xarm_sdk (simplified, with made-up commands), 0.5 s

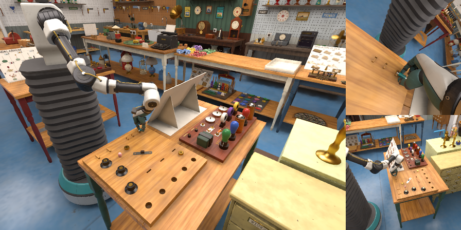R 284 -523 17, 3 -10 -99, -35 93 -11, 5, tips 15 33 124, 15 61 125, 7 43 74, -10 40 66, -21 39 59. Base. Camera 15 -1307 597, 45 73 -51, 86 -51 1
arm.set_servo_cartesian([284.3, -523.3, 16.9, -173.9, -0.4, -159.6])
arm.set_gripper_position(42)
arm.move_thumb(15.0, 32.6, 124.0)
arm.move_index(15.4, 61.3, 125.3)
arm.move_middle(6.7, 43.4, 74.1)
arm.move_ring(-9.5, 39.9, 66.4)
arm.move_little(-20.9, 39.0, 59.5)
base.move(0.0, 0.0, 0.0)

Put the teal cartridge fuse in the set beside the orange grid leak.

arm.set_servo_cartesian([284.5, -523.2, 16.8, -173.9, -0.4, -159.6])
arm.set_gripper_position(2)
arm.move_thumb(15.1, 38.2, 124.1)
arm.move_index(16.0, 55.1, 124.7)
arm.move_middle(6.6, 43.4, 74.0)
arm.move_ring(-9.5, 39.9, 65.4)
arm.move_little(-21.2, 38.9, 59.4)
base.move(-0.1, 0.0, 0.0)
